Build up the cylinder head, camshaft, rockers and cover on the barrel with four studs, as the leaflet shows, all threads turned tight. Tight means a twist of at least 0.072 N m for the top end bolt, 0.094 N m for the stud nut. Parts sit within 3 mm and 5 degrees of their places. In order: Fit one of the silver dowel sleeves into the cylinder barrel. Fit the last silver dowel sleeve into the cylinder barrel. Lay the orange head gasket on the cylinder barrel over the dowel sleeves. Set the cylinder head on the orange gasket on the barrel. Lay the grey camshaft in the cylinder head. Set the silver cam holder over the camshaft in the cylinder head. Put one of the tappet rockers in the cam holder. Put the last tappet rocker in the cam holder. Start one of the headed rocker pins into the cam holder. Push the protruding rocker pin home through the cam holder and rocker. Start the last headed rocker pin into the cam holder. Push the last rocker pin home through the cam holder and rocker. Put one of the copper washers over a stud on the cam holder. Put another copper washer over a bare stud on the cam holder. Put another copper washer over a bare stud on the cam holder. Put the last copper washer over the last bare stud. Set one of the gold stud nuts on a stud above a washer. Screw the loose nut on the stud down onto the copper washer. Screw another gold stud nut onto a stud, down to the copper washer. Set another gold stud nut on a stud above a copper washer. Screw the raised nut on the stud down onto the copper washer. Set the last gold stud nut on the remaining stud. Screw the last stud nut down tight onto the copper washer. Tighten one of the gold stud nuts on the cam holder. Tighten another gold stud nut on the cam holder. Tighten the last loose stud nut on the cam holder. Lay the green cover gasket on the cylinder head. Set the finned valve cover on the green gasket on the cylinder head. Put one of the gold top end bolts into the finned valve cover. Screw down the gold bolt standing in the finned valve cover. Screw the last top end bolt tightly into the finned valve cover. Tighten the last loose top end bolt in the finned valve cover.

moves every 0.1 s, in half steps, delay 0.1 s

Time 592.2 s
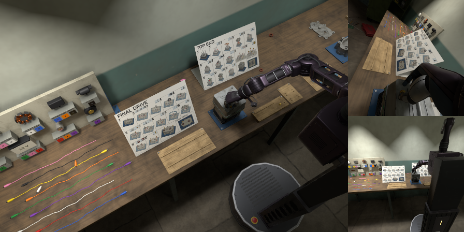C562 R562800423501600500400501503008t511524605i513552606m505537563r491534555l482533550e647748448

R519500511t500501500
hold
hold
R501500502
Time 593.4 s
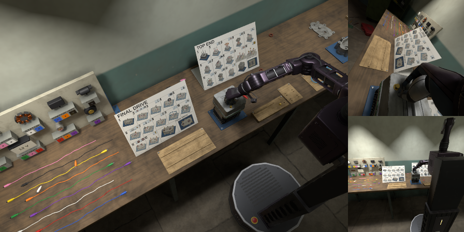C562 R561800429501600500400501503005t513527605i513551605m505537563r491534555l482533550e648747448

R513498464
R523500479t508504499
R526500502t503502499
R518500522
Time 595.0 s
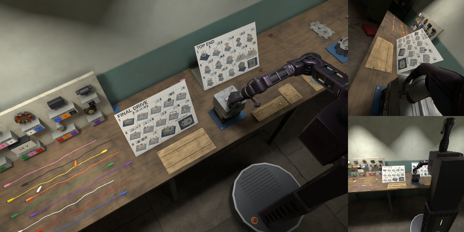C562 R565800424500600500400500503006t514527604i514553606m505537563r491534555l482533550e650747449

R477504525
R473502496
R479498468
R495498460
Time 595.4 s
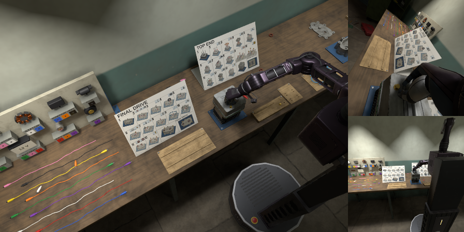C562 R562800428501600500400501503005t513527604i513552605m505537563r491534555l482533550e648746449

R512498462
R523500479t507504500
R526500502
R518500522t501501500
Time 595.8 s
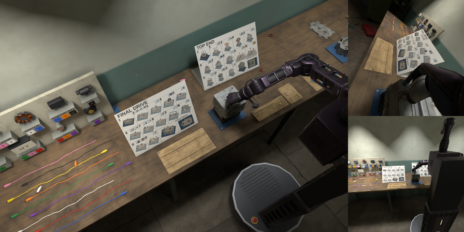C562 R563800422501600500400501503006t512526605i513552605m505537563r491534555l482533550e648748448

R505500536
R488500538
R477504525t499500500
R473502496
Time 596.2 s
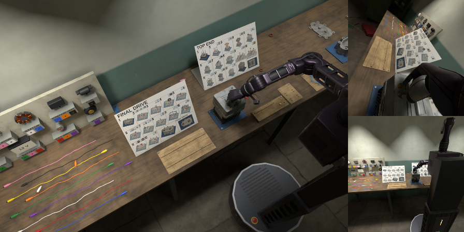C562 R564799428500600500400500503006t513527605i513554606m505537563r491534555l482533550e650747449

R479498468e475498490
R497498459
R514498461
R522500477t508503500
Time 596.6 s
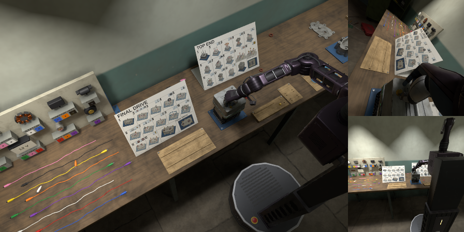C562 R561800425501600500400501503008t506524605i513552605m505537563r491534555l482533550e646746448

R526500502t504502500
R519500524t501500500
R505500536t499500500
R488500538
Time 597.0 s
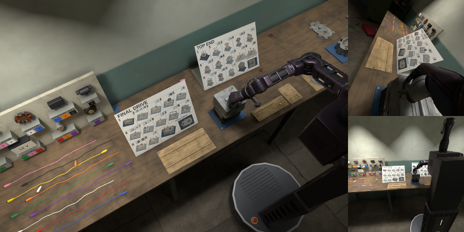C562 R565800424500600499400500503006t514527605i514553606m505537563r491534555l482533550e650747449

R475506526i499499500
R470504495
R478500466
R497498459
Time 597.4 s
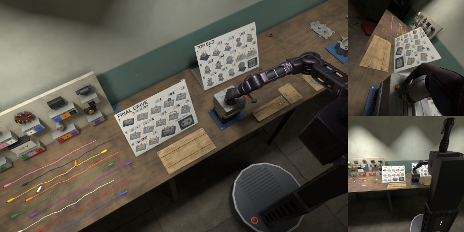C562 R561800428501600500400501503006t513527605i513552605m505537563r491534555l482533550e648746448

R515498463
R523500479t507504500e514500506
R526500502e523496511
R518498522t501501500e523494511
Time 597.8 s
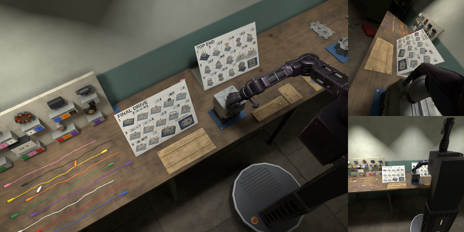C562 R563800422501600500400501503006t512526605i513552605m505537563r491534555l482533550e648747448

R505500536e515492508
R488502538e499490503
R477506525
R470504495
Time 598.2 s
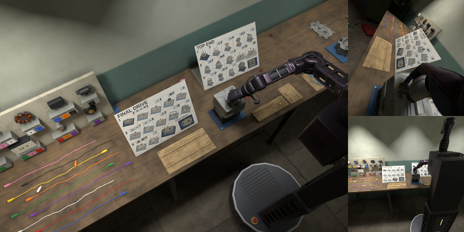C562 R565799428500600500400500503005t513527605i513552605m505537563r491534555l482533550e650746450

R478500466
R497498459
R513498464
R523500479t507504499
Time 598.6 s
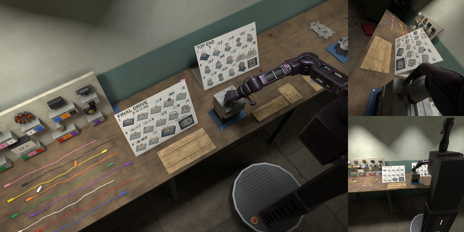C562 R561800425501600500400501503009t507523605i513552605m505537563r491534555l482533550e646746448

R526500502t502502499
R518498522
R505498536t499499500
R488500538
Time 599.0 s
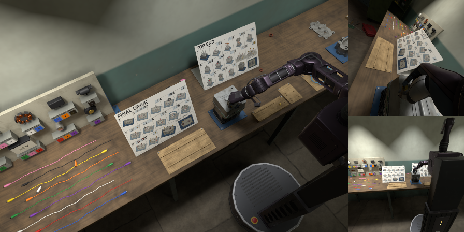C562 R566800424500600499400500503006t513527604i514553606m505537563r491534555l482533550e650747449

R475506526
R478496500
R494480483
R505480479e500486504
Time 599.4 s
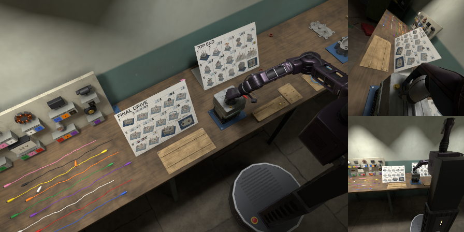C562 R562799429501600500400501503006t513526604i513552605m505537563r491534555l482533550e648746449

R509490482
hold
R500500496
hold
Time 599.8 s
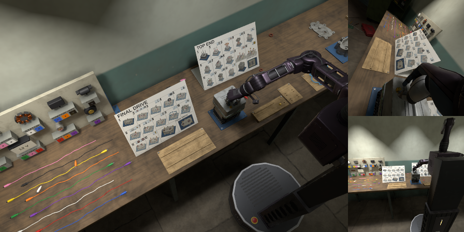C562 R563797426501600500400501503006t513526604i513552605m505537563r491534555l482533550e648744450

hold
R501498497
hold
R507496501500502500500t500498500i500503500
R534486510500506500500
